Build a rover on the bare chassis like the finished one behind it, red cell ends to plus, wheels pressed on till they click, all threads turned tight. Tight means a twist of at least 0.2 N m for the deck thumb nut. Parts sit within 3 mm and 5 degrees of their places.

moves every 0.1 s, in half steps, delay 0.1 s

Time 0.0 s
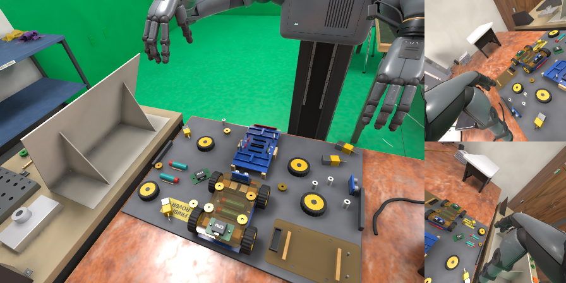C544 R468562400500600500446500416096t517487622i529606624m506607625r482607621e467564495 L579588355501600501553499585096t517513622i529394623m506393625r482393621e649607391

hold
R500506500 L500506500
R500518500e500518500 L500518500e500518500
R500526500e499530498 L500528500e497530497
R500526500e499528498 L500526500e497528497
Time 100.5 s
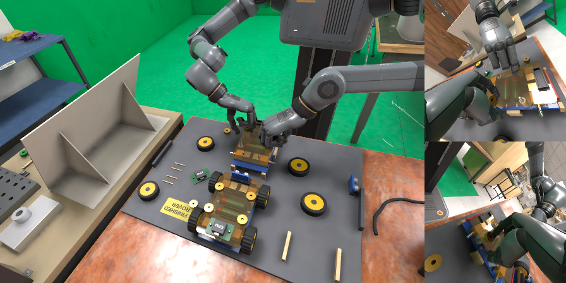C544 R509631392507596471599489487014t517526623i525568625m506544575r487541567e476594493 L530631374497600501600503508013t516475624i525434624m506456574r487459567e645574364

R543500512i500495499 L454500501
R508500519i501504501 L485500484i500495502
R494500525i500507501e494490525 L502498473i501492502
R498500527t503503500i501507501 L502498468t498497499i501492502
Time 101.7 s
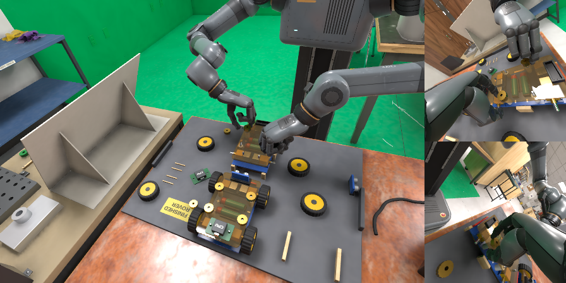C544 R509631398507596472599489487013t518528623i526570625m506544575r487541567e476593499 L529631367497600500600503508013t516472623i526429625m506456574r487459567e644573364

R495500471i500495500 L511502532i499506500
R492498473i499493499 L517502527i499507499
R517498483i499491499 L489502522i499509498
R552500497i499491498 L451502516i499510498
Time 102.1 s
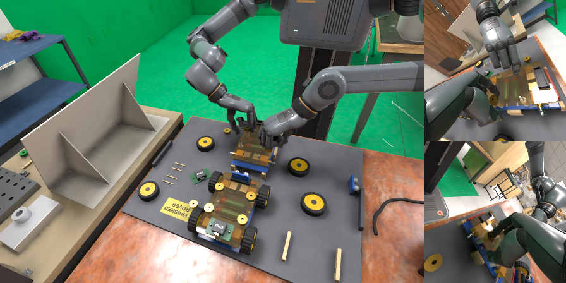C544 R509631392507596472599489487015t517526623i526570626m506544575r487541567e476593493 L530631373497600501600503508016t517475623i526429626m506456574r487459567e645574364

R543502512i500497499 L454500501i499504499
R508500519i500502500 L486500483i500499500
R494500525 L502498473i500497501
R497500528t503502500 L501498469
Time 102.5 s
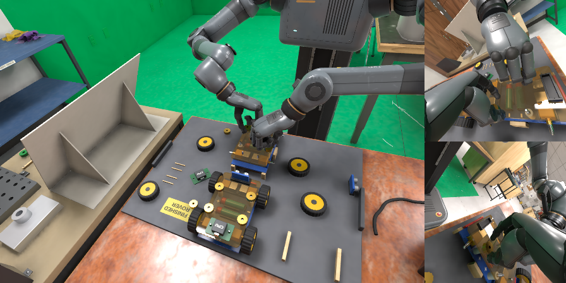C544 R514631394506596471599489487015t514523624i525565624m506544575r487541567e477594494 L523631373498600501600502508015t519477624i525435624m506456574r487459567e638576364

R504500530t505504500 L492498468t496496499
R508502529t506507500 L485500471t496493499
R484500518t505509499 L511500481t498491499
R451500503t503509499 L548498487t500491499e550482501
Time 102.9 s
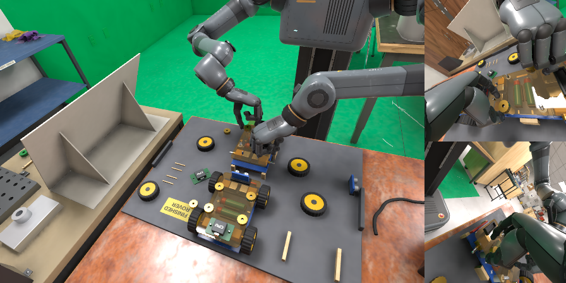C544 R515631400507596471599489487017t517522624i525567625m506544575r487541567e476593500 L522631367498600501600502508016t515477624i525433625m506456574r487459567e637575363

R458500490t500503499 L547498498t501497500
R492500481t499499500 L515500516t501501500
R507500474t498497500 L498502527t501503500
R503500469 L499502534i500502499
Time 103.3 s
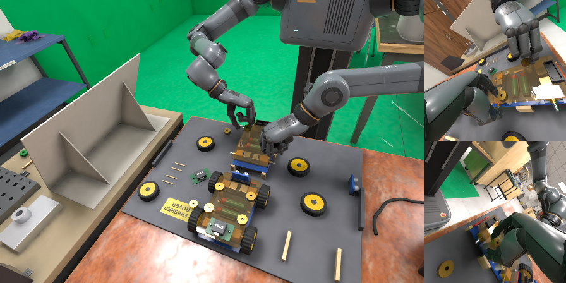C544 R509631398507596472599489487013t518527623i526570625m506544575r487541567e476593499 L529631367497600500600503508013t516472623i526429626m506456574r487459567e644573364

R493500469 L511502532i500506498
R490500472i499493499 L518502529
R517498483i499492499 L489502522i499509498
R553498499i499492499 L450502514i499510498
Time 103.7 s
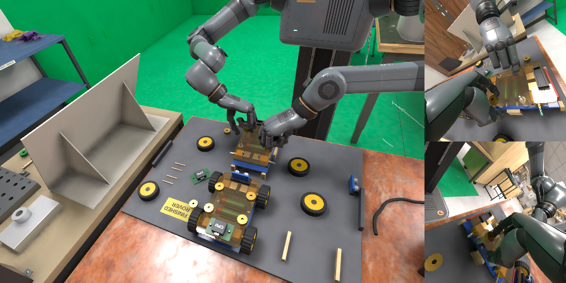C544 R509631392507596472599489487015t517525623i526570625m506544575r487541567e476594493 L530631374497600501600503508015t516474623i526429625m506456574r487459567e645574364

R543500512i500497499 L454500501i500505499
R508502519i500501500 L485500484i500499501
R493500526i500502500 L502498473t500499500i500497501
R497500528t503503501i500502501 L501498469i500497501
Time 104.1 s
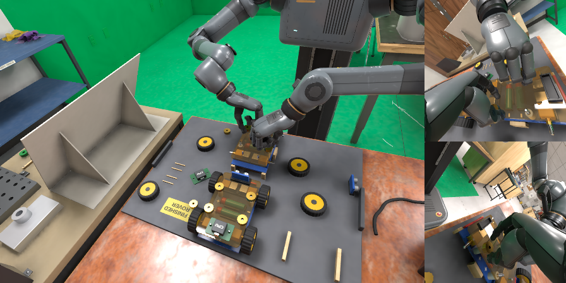C544 R514631394506596471599489487015t514523623i525565624m506544575r487541567e477595494 L523631373498600501600502508015t519477624i525435624m506456574r487459567e638576364

R505502529t505505500 L492500468t497496500
R510502528t505507500i500501500 L485500471t497493499
R484500518t506510499 L511498478t498491499
R448500503t504510499 L550498486t500491499
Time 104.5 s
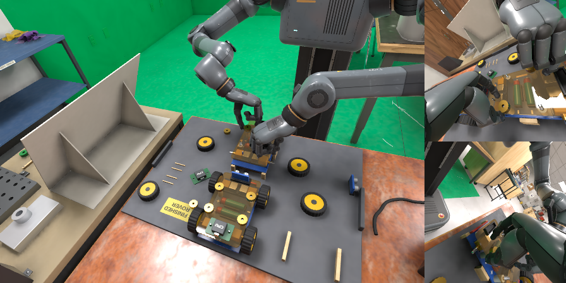C544 R515631400506596471599489487018t517521624i525567625m506544575r487541567e476594500 L522632367498600501600502508017t515478624i525433625m506456574r487459567e637575363

R458500490t501504499 L547500501t501496499e545486502
R492500481t498499500 L515500516t501501500
R507500474t498497500 L496500527
R503500469t498497500i500498500 L499502534
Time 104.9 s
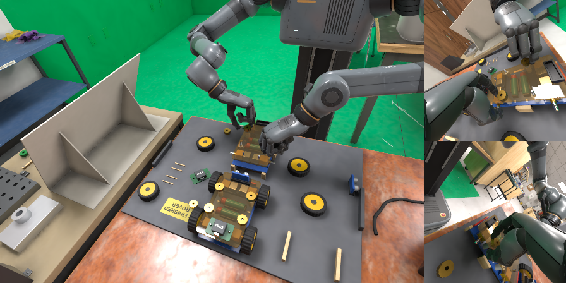C544 R509631398507596472599489487013t518528623i526570625m506544575r487541567e476593499 L529631367497600500600503508013t516472623i526429626m506456574r487459567e644573364

R495498471i500495500 L511502532t500502500i499506499
R492498473i499493499 L517502527i499508499
R517500483i499492499 L489502522i499510498
R552500497i499492498e502502496 L453502515i499510498
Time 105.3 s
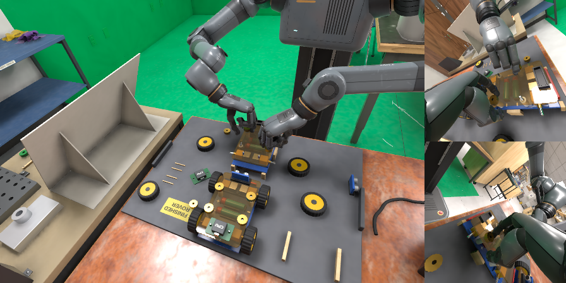C544 R509631392507596472599489487015t517525623i526570626m506544575r487541567e476594493 L530631373497600501600503508015t516474623i526429626m506456574r487459567e645574364

R543500512i500497499 L454500501
R509500521i500501500 L485500484i500498500
R494502525t501504500i500503501 L502500473i500496501
R498502527t503505500 L502500468t498497500
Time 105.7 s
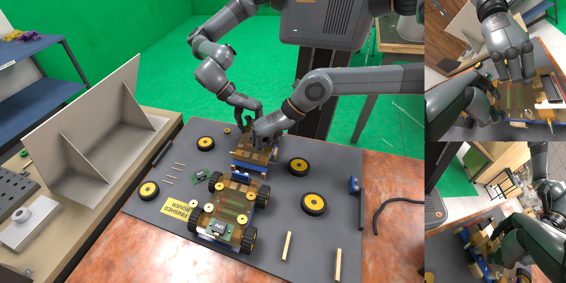C544 R514631394506596471599490487016t514522624i525565624m506544575r487541567e476594494 L523631373498600501600502508015t519477624i525436624m506456574r487459567e638575364

R504502527t504506499 L492500468
R510502528t505508499 L483500473t497493499
R493500508t505510499 L505498491t498491499
R467498485t504510499 L539498510t500490499
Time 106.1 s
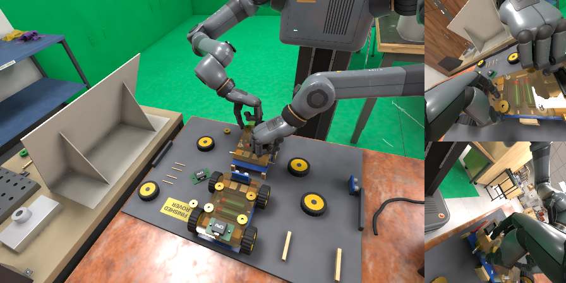C544 R515631400506596471599490487017t517522624i525567625m506544575r487541567e476593500 L522632367498600501600502508018t515479624i525433625m506456574r487459567e637575363

R468498479t502507499 L540500511
R487500490t499500500 Lt501499500
Rt498496500 L503500500t501503500
Ri500497499 Li500504499
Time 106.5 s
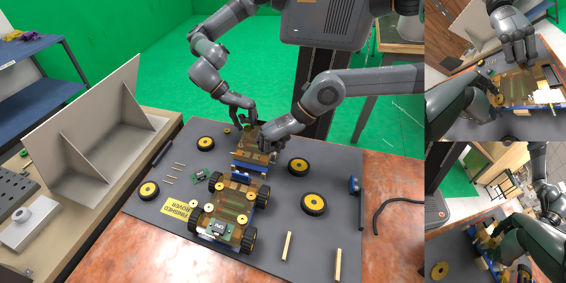C544 R510631397507596472599489487011t519530623i526570626m506544575r487541567e476593497 L528631369497600501600503508012t516471623i526430625m506456574r487459567e643574364

R497500500 L503500500i500505499
R498500488i499495499 L506502511
R498500478 L508502522i499506499
R496500473i499494499 L513502528
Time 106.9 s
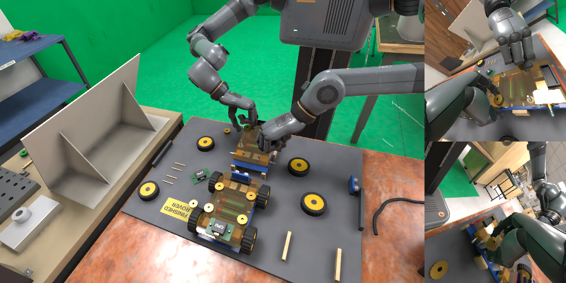C544 R510631395507596472599489487015t517526623i526570625m506544575r487541567e476593497 L528631370497600501600503508015t516474623i526429626m506456574r487459567e643574364

R493500475i499493499 L514500524i499508498
R509500495 L492500506i499508498
R530500522i500496499 L465500485i499507499
R528500534 L462500474i500502500
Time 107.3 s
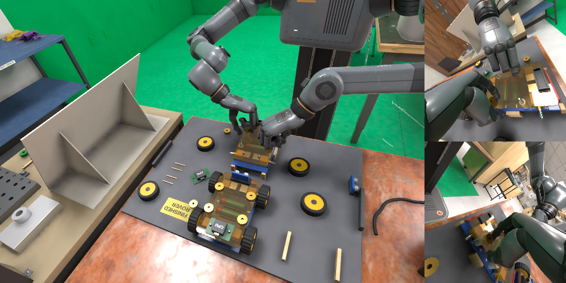C544 R511631393507596472599489487012t517526623i525564625m506544575r487541567e476594493 L528632373497600501600502508011t516474623i525437624m506456574r487459567e644575364

R512500534i500501500 L476500470i500500501e481492495
R509500531t501502500i500503501 L486498473i500496501e491486495
R510500525t502504500i500504501 L488498476i500495501e490494498
R490500503t501505500 L509498495t500495499e511500501
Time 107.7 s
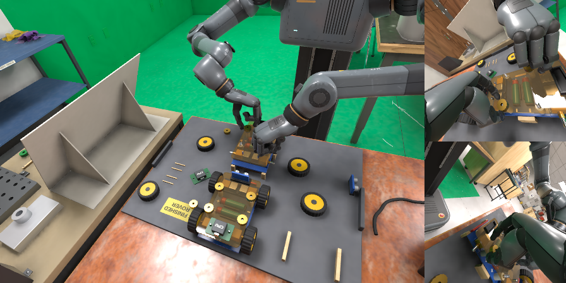C544 R514631400506596471599490487016t516523624i525565625m506544575r487541567e476593499 L523632367498600501600502508015t516477624i525436625m506456574r487459567e638574363

R467500478t501504500 L537500514t501496500e538496503
R470498465t500501500 L538500526t501499500
R489498468t500499500 L523502528
R495500471i500497499 L514502527t500501500
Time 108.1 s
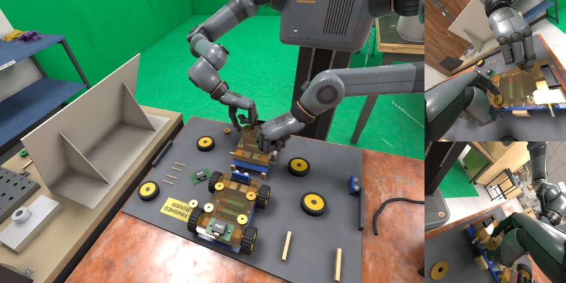C544 R510631395507596472599489487014t517527624i526571626m506544575r487541567e476593497 L528631370497600501600503508015t517473623i526428626m506456574r487459567e643574364

R493500475i500495499 L512502524i500507499
R510500497 L491502508
R533498522i500497500 L466500486i500505499
R530500535i500499500 L462498474
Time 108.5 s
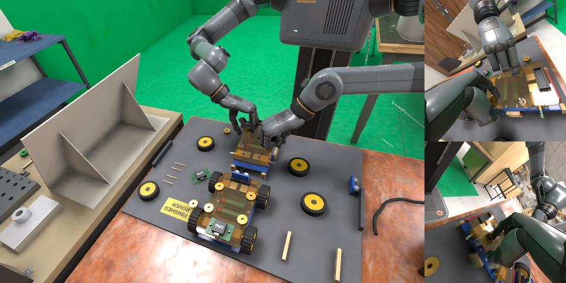C544 R511631393507596472599489487013t517526624i525566625m506544575r487541567e476594492 L528632373497600501600502508012t517474623i525434625m506456574r487459567e643575364

R512500534i500501500 L477500472i500499500
R508500529 L486498473
R509500524t502505499 L488498476
R490500503 L509498492t500494499i500499500
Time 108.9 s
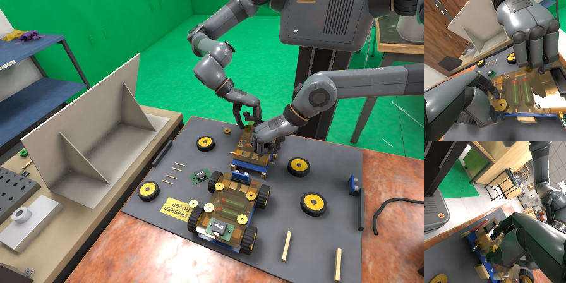C544 R514631399506596471599490487017t516522624i525567625m506544575r487541567e476593499 L523632367498600501600502508016t516478624i525434625m506456574r487459567e638574363

R467500478t501504499 L537500514
R471500467t500501500 L538500526t500499500
R489500468 L523500528t500501500
R493500469t500499501 L514502530
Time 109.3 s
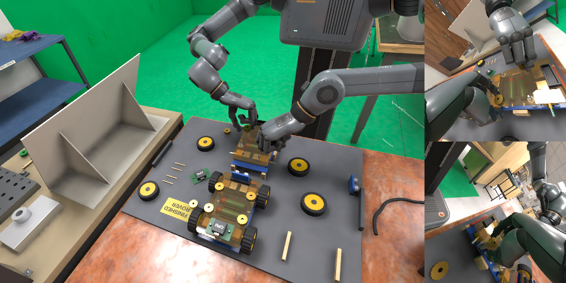C544 R510631395507596472599489487014t517527623i526570625m506544575r487541567e476593497 L528631370497600500600503508015t517474623i526427626m506456574r487459567e643574364

R493498475i500496499 L513502528i499507499
R512498498 L492502506i499508499
R534500524i500498500 L465500485
R530502535i500500501 L462500474i500503499e464492493
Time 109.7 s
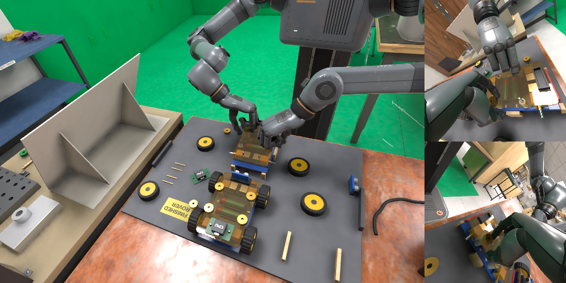C544 R511631393507596472599489487013t517526624i525567624m506544575r487541567e476594492 L528632373497600501600502508013t517474623i525434625m506456574r487459567e644575364

R511500532 L476500473i500501500
R508500532t502503499 L486498473t500498500i500498500
R510500528 L490496478t500495500i500497501
R493500503t502505499 L509498495t500494500
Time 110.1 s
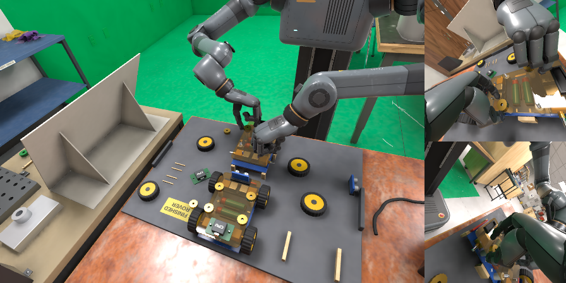C544 R514631400506596471599490487016t517523624i525567625m506544575r487541567e476593499 L523632367498600501600502508015t516477624i525435624m506456574r487459567e638574363

R466500476t501504499 L537500514
R470500465t500501500 L538502526
R489500468 L523500528t500501500
R493500469t499499501i500497499 L514502527
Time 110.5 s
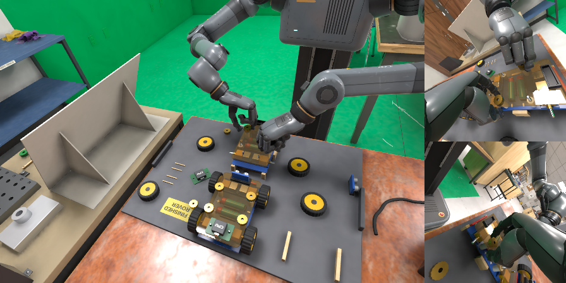C544 R510631396507596472599489487014t518527623i526570626m506544575r487541567e476593497 L528631370497600501600503508014t517473624i526428626m506456574r487459567e643574364

R493498475 L512502524i499506499
R510500497i500496498 L492502506i499507498
R533500522i500497499 L464500488
R530500535i500499500e498494532 L462500474
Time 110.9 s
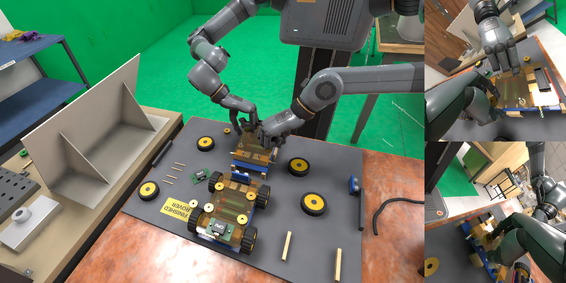C544 R511631393507596472599489487013t517526624i525566624m506544575r487541567e476594492 L528632373497600501600502508012t516474624i525434625m506456574r487459567e644575364

R512500534i500501501 L477500472i500499500
R507500531t502503499 L486498473i500498501
R508498527t503504499 L488496476
R498494517t502505499 L500494484t501495499
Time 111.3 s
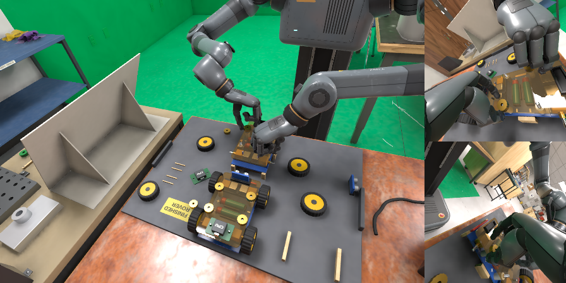C544 R514631400506596471599490487016t516523624i525567625m506544575r487541567e476593499 L523632367498600501600502508015t516477624i525434625m506456574r487459567e638574363

R481490505t501504499 L515490490
R482492499t500501500 L517492496t500499500
Rt500499500 L510496500t500501500
hold
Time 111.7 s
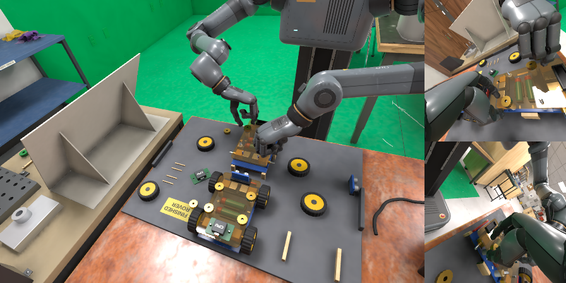C544 R512630401507596471599489487012t517527623i525567625m506544575r487541567e476591501 L525630366498600501600502508012t517474623i525433625m506456574r487459567e640573363

hold
R500484500t499499500i500501500 Lt500502500i500498500
R497468497500502500500t500493500i501507500 Lt500507500i501493500
R483454475506516501500t500491500i501510500 Lt500509500i501491500
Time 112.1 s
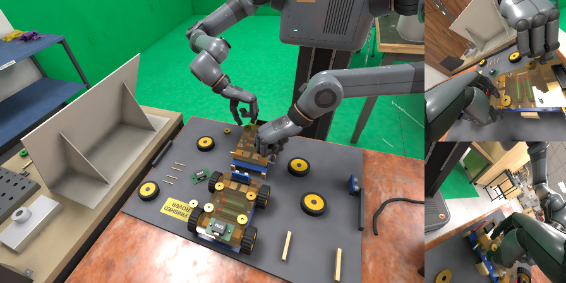C544 R511627401507596471599489487014t517525623i525567625m506544575r487541567e475591501 L525630365498600501600502508015t517475623i525432625m506456574r487459567e640573363

R464452452513534500500t500492500
R447468427519554498500 L499500498
R434490412522570495500 L499498498
R432502409522578492500 L500484500i500499500
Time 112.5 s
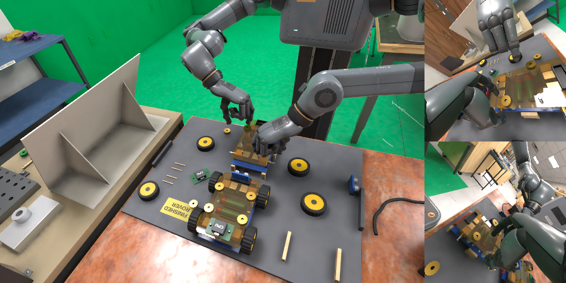C544 R502620389500598481590492456027t517517624i526577625m506544575r487541567e473588494 L525630365498600501600502508027t516483623i526424625m506456574r487459567e640573363

R433508410522582490500 L497468505
R434512415522586485500 L478458533
R434516417519586482500 L456460566e452496495
R432522419514586479500 L434474594e425506499
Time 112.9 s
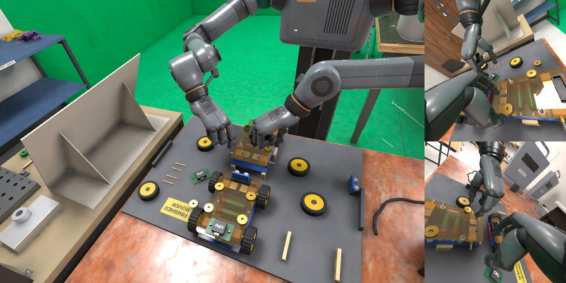C544 R488621370504600499547497412028t517516624i526577625m506544575r487541567e474587480 L522623370497600501600503508028t516484623i526423625m506456574r487459567e638571363

R429524418510586477500 L421490609
R428530417507582477500 L419506616
R430534415504576476500 L422520614
R435538422501564482500 L436540595
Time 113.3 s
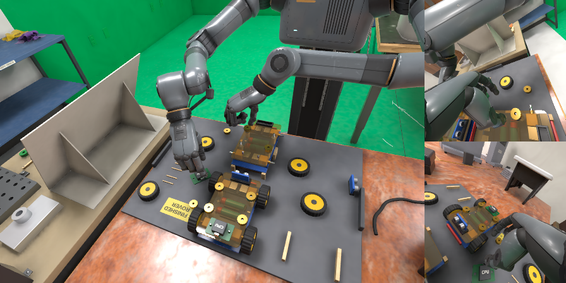C544 R473627353522598499487502401028t517516624i526577625m506544575r487541567e479588467 L505622393498600501600502508028t516484623i526423625m506456574r487459567e619575364

R442540431498548488500 L452556572
R461536452498526494500 L474554541e469532525
R482530474497510500500 L491540515e492518512
R492518491 L500522503e501510504
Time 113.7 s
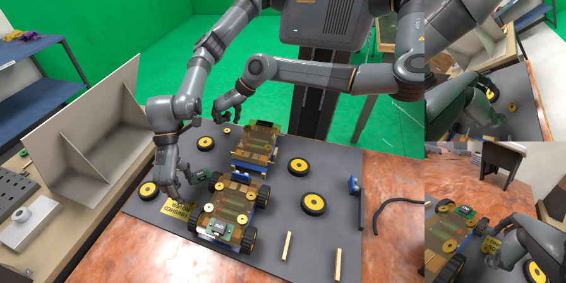C544 R463634340530595492460505409028t517516624i526577625m506544575r487541567e486587452 L496633406498600500600502508028t516484623i526423625m506456574r487459567e605583371

L500508500e503504500
Le502500499
hold
R502502499t500504500i500497500 L500500500t501497500i500503500
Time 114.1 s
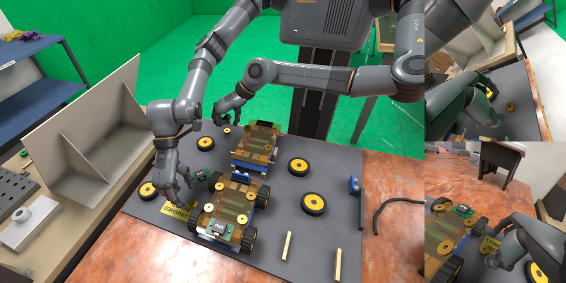C544 R462636339528595491459504409028t517516624i526577625m506544575r487541567e488587451 L496634406498600500600502508028t516484623i526423625m506456574r487459567e605584372

R506512498t500506500i499495500 L501510504t500495500i499505500
R510522497t500506500i499494500 L500524510t500495500i499505500
R512536496t500504500i499494500 L498538514t500496500i500505500
R511542494t500504500i499494500 L497546512t500496500i499505500
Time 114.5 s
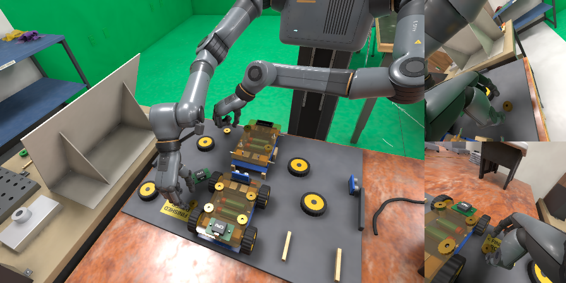C544 R464639339528595491459503409020t517522624i526572625m506544575r487541567e488588450 L496638408498600500600502508021t517480623i526428625m506456574r487459567e605585372

R506538498i500494500 L499540508500500503500i499505500
R504524499t500504500i500494500 L500526503t500496500i500506500
R500512500t500504500i500494500 L501512502t500496500i499506500
Rt500504500i500494500 Lt500496500i499506500
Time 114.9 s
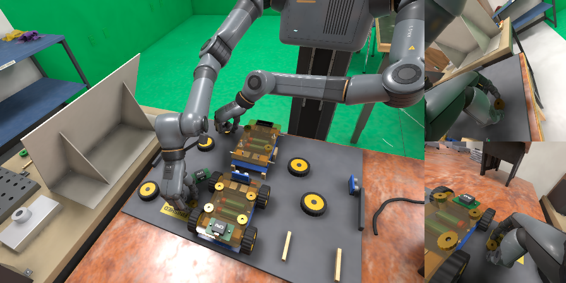C544 R465646338528595491459503409012t517526624i525565625m506544575r487541567e491590449 L495645409496600500600504508014t517476624i525434625m506456574r487459567e605590375

Rt500504500i500494500 Lt500496500i499506500
Rt500503499i500495498 Lt500499500i500502500
Rt500508498i499491497m500500497r500500497 Lt501495499i500506498r500500499
Rt501513496i499488495 Lt501490497i499510496m500500497r500500497
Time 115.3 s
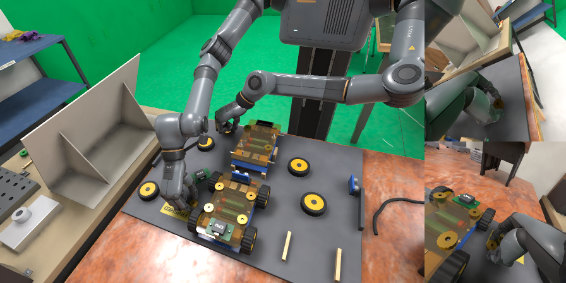C544 R465646338528595491459503409010t517526624i525561625m506544575r487541567e491589448 L496645409496600500600504508011t517474624i525438626m506456574r487459567e605590375

R500498500t501514496m500500497r500500497 L500498500t501486496i499513495
R500484500t502515496i499487495m500500497r500500497 L499484498m500500497r500500497
R500464500t502511497i499489496m500500497r500500497 L500464497500504500500t502486497i499513496m500500497r500500497
R501430502500498500500t503507499i499492498m500500497r500500497 L507436497500524500500t503487497m500500497r500500497
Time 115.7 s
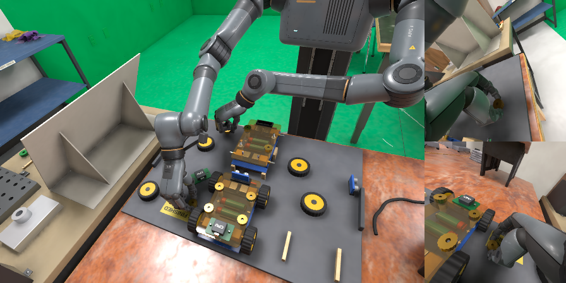C544 R465644338528595491459504409008t515528623i525561625m506544571r487541563e491589449 L495643409497600500600503508008t515473623i525439625m506456571r487459564e605590375

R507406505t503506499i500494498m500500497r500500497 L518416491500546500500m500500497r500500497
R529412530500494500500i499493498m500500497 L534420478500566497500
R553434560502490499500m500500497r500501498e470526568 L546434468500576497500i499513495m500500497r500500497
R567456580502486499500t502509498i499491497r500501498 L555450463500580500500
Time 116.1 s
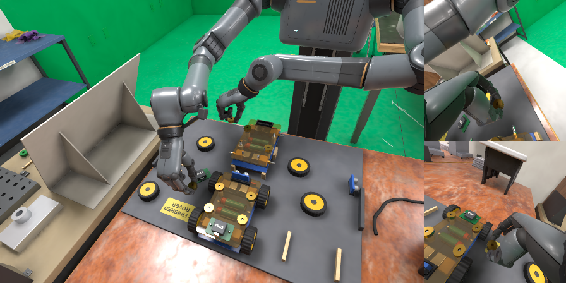C544 R469627342528596492462504407009t516527623i525561625m506544567r487541559e486588454 L501628405498600501595502470008t515472623i525439625m506456568r487459560e608576367

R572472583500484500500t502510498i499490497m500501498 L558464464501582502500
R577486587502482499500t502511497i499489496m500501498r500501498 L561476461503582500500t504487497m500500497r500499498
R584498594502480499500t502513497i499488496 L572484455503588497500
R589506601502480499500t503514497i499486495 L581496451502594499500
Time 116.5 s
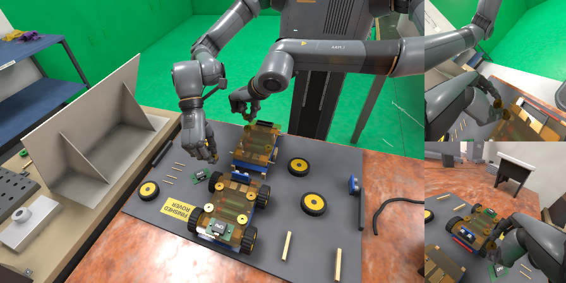C544 R485621360529596495473503404008t517528623i525560625m506545564r487542557e481595471 L514621398499600503561503421008t516473623i525439625m506456565r487459558e614566363

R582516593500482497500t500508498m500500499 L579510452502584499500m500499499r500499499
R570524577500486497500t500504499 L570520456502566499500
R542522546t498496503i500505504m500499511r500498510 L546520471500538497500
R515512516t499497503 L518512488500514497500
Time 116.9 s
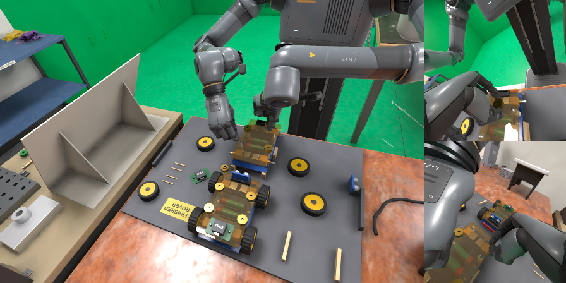C544 R501624379529596498484503401000t518538621i524550622m506545564r486542557e481601489 L530623388500600505511504401009t516473623i525439625m506455563r486458556e616568363

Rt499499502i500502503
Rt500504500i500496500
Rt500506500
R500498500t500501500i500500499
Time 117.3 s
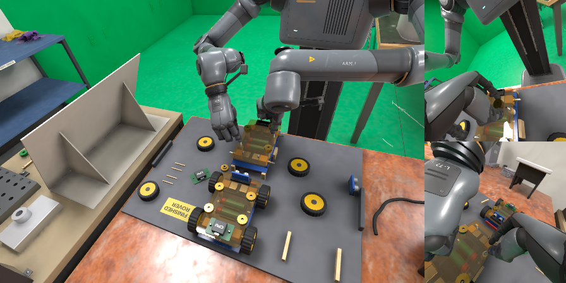C544 R502625379530595499485504401000t517538624i524553625m506544575r487540566e481601491 L531624388501600505508505400009t516473623i525439625m506455563r486458556e616569363

R496488498t500493500i501509500 L502498499
R489476496500502500500t500487500i501515500 L502496499
R459470484500504500500t500483500i502519500 L504502499
R423470472500508500500t500485500i501515500 L509512498500502500500
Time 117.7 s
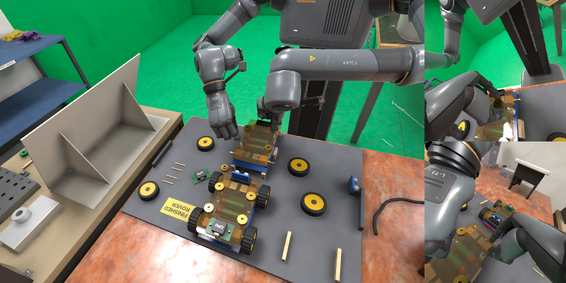C544 R500622379530595499484504401006t517531624i525562625m506544575r487541567e481600490 L531624387501600504508504400009t516473623i525439625m506455563r486458556e616569363

R395474459500512500500 L507514497
R380478453500516500500 L503510497
R383490453500516500500 L500506500
R398502459498512501500
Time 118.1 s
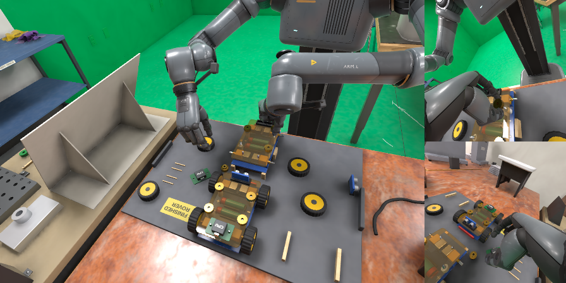C544 R477617369530595496474504403024t517519624i526574625m506544575r487541567e478595483 L532626387501600505508504400009t516473623i525439625m506455563r486458556e617570363

R429514472498508501500
R462522487
R485518494
hold
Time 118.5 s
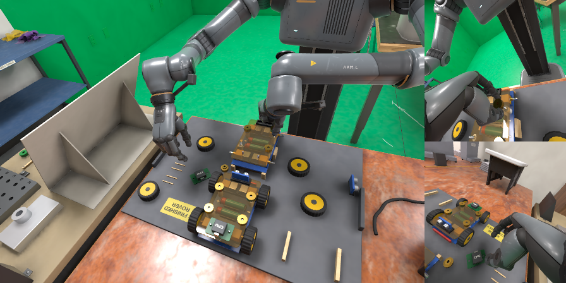C544 R463620364530595494470504405024t517518624i526574625m506544575r487541567e477592476 L532626387501600505508504400009t516473623i525439625m506455563r486458556e617570363

hold
R501500502
Rt500501500
R504492502500502500500
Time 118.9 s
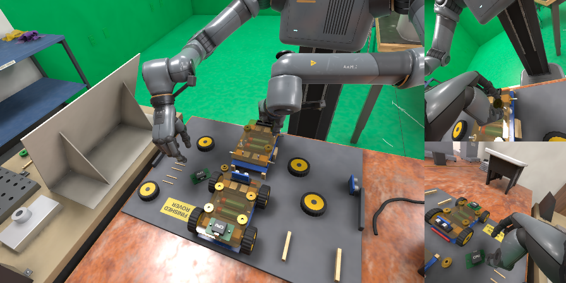C544 R463620364530595494470503405024t517518624i526574625m506544575r487541567e478592475 L532626387501600505508504400009t516473623i525439625m506455563r486458556e617570363

R510484502500504497500
R532496508499514486500
R558520515496528473500
R573542521490540462500
